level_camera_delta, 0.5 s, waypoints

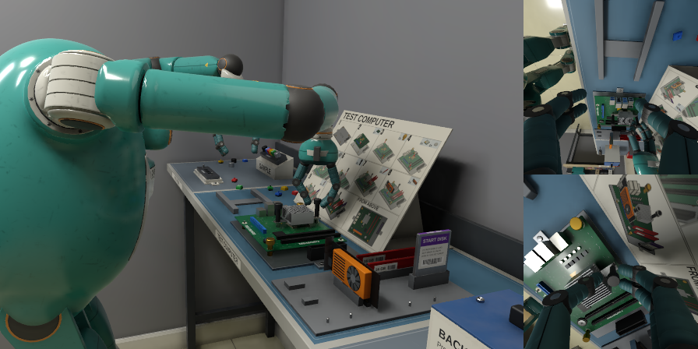R 135 296 1005, 0 100 -1, 97 0 -22, 21, tips 0 -20 146, 12 18 146, -12 19 146. L -57 210 1187, 13 93 -36, 94 0 35, 68, tips 0 43 145, 12 -42 147, -12 -42 147. Base. Camera 1223, 0 23 97, 100 -2 0

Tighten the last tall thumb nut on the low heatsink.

R501500498500378501501t500500500i500500500m500500501 L500500500500500500501t500500500m500499500
